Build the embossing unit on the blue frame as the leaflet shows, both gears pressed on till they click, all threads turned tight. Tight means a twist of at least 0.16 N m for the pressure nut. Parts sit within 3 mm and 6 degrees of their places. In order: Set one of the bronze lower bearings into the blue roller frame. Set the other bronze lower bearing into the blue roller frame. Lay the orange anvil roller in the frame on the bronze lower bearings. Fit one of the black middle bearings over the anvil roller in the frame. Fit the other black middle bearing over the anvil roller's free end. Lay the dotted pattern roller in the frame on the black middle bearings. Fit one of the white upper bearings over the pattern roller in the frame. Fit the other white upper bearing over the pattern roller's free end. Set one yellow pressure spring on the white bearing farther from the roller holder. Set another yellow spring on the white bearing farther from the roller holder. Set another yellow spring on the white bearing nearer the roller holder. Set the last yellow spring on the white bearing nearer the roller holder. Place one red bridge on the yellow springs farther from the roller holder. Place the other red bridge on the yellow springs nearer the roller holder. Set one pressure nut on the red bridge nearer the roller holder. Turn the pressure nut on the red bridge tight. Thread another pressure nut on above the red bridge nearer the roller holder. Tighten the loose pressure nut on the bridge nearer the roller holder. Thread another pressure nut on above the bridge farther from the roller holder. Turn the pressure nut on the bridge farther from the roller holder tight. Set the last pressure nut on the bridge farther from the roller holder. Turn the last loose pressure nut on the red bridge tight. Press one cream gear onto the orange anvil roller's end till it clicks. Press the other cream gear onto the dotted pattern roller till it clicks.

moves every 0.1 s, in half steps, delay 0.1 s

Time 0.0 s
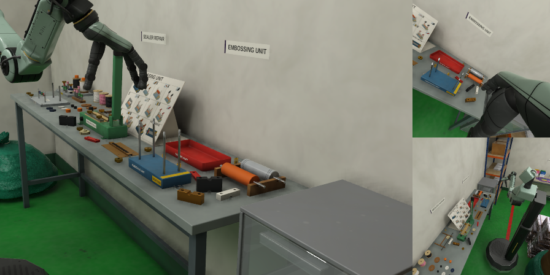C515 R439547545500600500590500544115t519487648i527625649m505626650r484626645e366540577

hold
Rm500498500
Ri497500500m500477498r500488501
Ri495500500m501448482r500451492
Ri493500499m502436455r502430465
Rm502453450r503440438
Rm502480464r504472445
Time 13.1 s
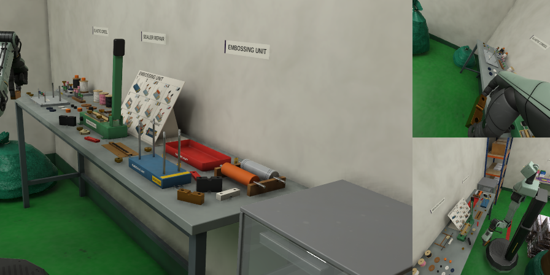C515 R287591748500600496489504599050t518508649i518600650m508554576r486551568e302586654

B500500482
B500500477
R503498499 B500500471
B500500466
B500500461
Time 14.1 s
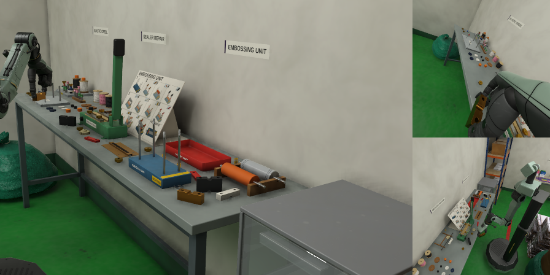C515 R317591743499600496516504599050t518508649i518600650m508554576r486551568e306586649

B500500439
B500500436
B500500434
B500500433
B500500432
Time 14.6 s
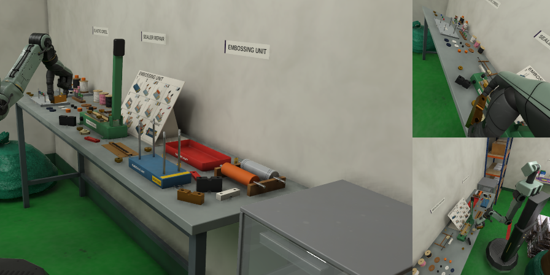C515 R343591732498600497540504592050t518508649i518600650m508554576r486551568e308586643

Rt504543493 B500500431
B500500432
B500500433
B500500434
B500500436
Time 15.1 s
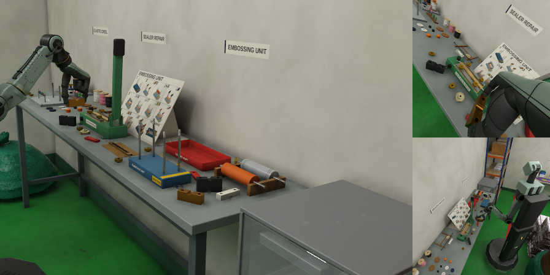C515 R366591713498600497562504578050t518508649i518600650m508554576r486551568e310586637

B500500438
B500500440
B500500444
B500500448
B500500452
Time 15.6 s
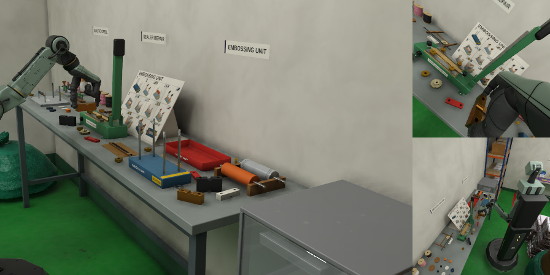C515 R382591692497600498579504562050t518508649i518600650m508554576r486551568e309586631

B500500456
B500500460
B500500465
B500500471
B500500477
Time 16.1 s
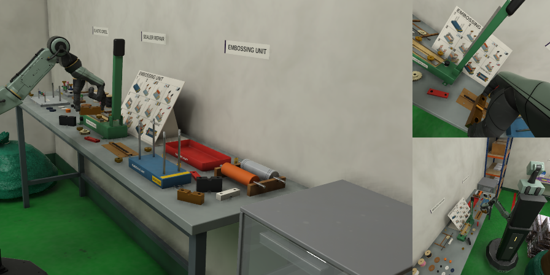C515 R390591676497600498587504549050t518508649i518600650m508554576r486551568e308586627

B500500482
R499496501 B500500487
B500500493
B503500501
B510500509
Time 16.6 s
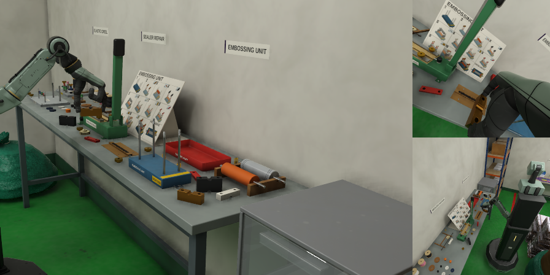C515 R391591671497600498590504544050t518508649i518600650m508554576r486551568e308586625

B521500517
B532501525
R504500496 B541501533
B548502537
R501498501 B553502541
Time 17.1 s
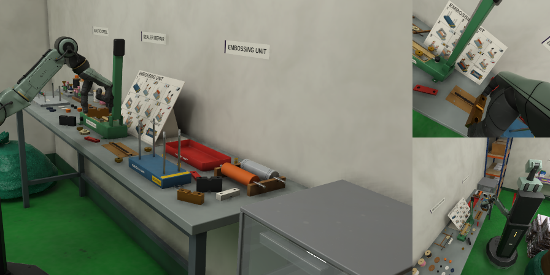C515 R400591670497600498585504552050t518508649i518600650m508554576r486551568e318586618

B556502542
B556502543
B554502542
B550502538
B544502533
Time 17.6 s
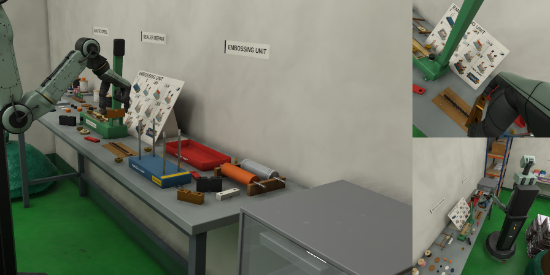C515 R416591669497600498576504565050t518508649i518600650m508554576r486551568e344586605

B535501527
B525501518
R497498499 B514501511
hold
hold
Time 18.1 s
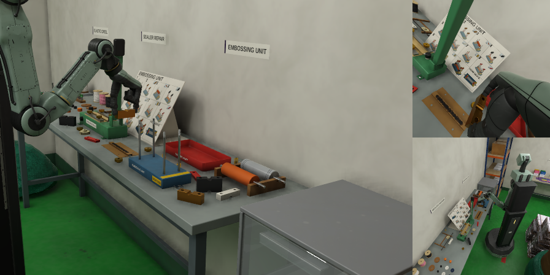C515 R425591669497600497570504571050t518508649i518600650m508554576r486551568e360586599

B500500500 E501500
E514498
E541494
E575488
E602484
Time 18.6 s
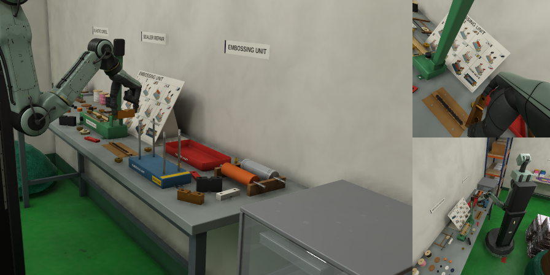C515 R424591669497600497571504571050t518508649i518600650m508554576r486551568e360586599

E614482
E608483
E584487
hold
hold
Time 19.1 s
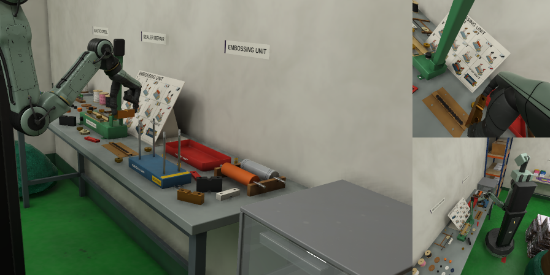C515 R424591669497600497570504571050t518508649i518600650m508554576r486551568e360586599

hold
hold
hold
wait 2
R519488486502502500500
R544478468502504498500
